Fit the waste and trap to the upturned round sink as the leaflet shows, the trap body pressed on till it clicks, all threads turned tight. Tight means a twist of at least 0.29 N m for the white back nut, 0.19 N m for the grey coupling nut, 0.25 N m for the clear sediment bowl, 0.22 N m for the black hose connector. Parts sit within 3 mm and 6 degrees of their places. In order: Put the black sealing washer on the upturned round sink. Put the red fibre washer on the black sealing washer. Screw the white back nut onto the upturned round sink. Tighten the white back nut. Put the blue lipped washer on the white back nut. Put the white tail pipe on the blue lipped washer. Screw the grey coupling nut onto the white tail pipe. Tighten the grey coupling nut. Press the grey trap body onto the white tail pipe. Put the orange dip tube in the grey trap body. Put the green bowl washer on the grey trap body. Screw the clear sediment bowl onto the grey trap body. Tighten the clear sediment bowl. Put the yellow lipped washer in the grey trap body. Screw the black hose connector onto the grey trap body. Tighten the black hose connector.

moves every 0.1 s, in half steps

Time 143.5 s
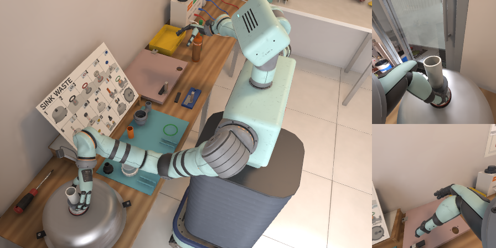C551 R516696536428558462453500588081t513490603i518589604m503590605e628693517 L427728349453582467444501583052t513493605i520428606m505429605e504719377

Lt500496500i500503500m501500500
Lt500496500i500504500m500499500
Lt500496500
Lt500496500i500499500
Lt500499500i499500500m500501500
Lt500494499i499504499m500504499
Lt500489499i499507499m500507499
Lt500488498i500508499m500507499
Lt500487498i500509499m500508499
L502496496500516500500
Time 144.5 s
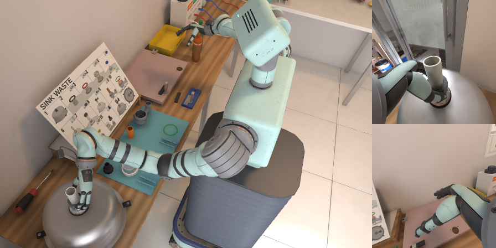C551 R516696536428558462453500588081t513490603i518589604m503590605e628693517 L427729349452582468445500584045t513488604i520431605m505430605e504719377

L502496494502540500500t501487498e525534443
L502496492502564500500
L503498490500582500500e546546380
L501498488500592500500e547534356
L501498488500596500500e546516354
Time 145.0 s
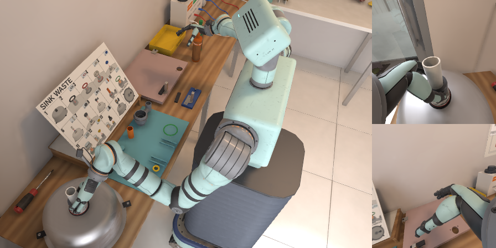C551 R516696536428557462453500588081t513490603i518589604m503590605e628693517 L427729349443582507512500599044t513489604i520432605m505431605e514730351

L499498490502598500500e542496350
L497498490502596500500t501486498i499506500e532472341
L495498490502596500500
L495498490502596500500
L494498492502596500500
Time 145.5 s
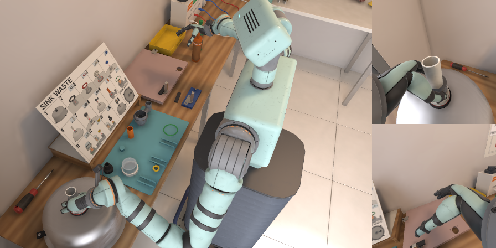C551 R516696535428557462453500588081t513490603i518589604m503590605e628693517 L427729349472583548586500551044t514488604i520432605m505431605e522720310

L492498494502596500500
L490498493502596500500e463420434
L488496493502594500500e445442475
L486496495502592500500e427462508
L486496499504594500500t498486498e410470533
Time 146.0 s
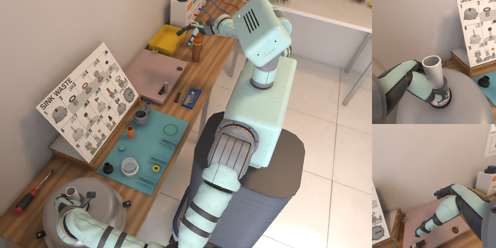C551 R516696535428557462453500588081t513490603i518589604m503590605e628693517 L427729349521582553593499464044t515489604i520433605m505432605e511702297

L488494499504586500500e408472545
L490494499502572500500e415472550
L492492500500546502500
L494492498500518502500t496485498i499505500m500504500
L496494496500504500500
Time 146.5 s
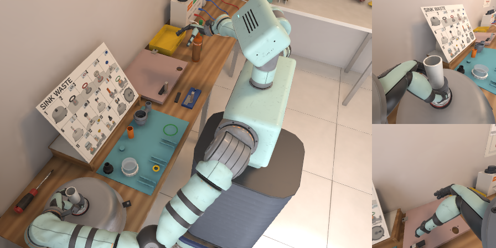C551 R516696535428558462453500588081t513490603i518589604m503590605e628694517 L427729349542582539568500427044t516490604i520433605m505432605e494697306

hold
L496494498t496486498i500504499m500504499
Lt499494500i500502500m500502500
L494494498500498500500t501500500i500499500m500500499
L496494498500494500500t501501500m500499500
L498494496500488500500t500501500i500498500m500498500
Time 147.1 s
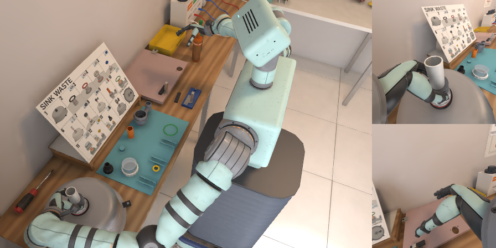C551 R516696535428558462453500588081t513490603i518589604m503590605e628694517 L426729349542582539569500428048t516492605i520432606m505431605e495697305

L500496496500474500500t500501500i500497500m500497500
L504496496500456500500t500503500i500496500m500495500
L508498496500430500500t498503500i500495500
L510500497498406500500t498503500e593520451
L512498497498396502500t498501500e588522464
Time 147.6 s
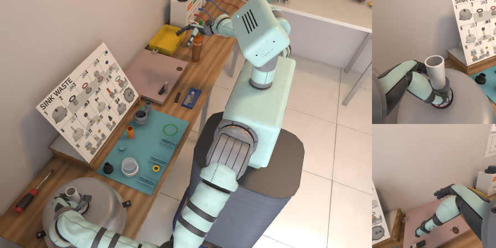C551 R516696535428558462453500588081t513490603i518589604m503590605e628694517 L426729348522582552593498464056t515495605i520427606m505427605e511701295

L514496501500394502500e570540496
L512496505502394502500t499499500e548570538
L506496506502392504500e524592583
L504496504500388504500
L504496504498388502500
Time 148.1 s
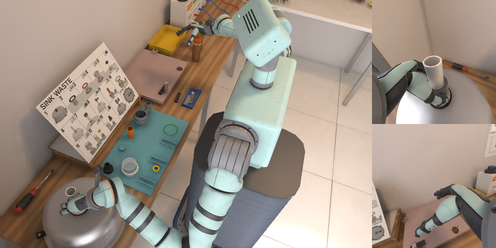C551 R516696535428558462453500588081t513490603i518589604m503590605e628693517 L427729348461582543573499568057t513496605i520426606m505426605e522720310

L504496508498390500500
L503496510498390500500
L503498512498390498500e450508692
L501498512496390498500e443474679
L501498512496404498500
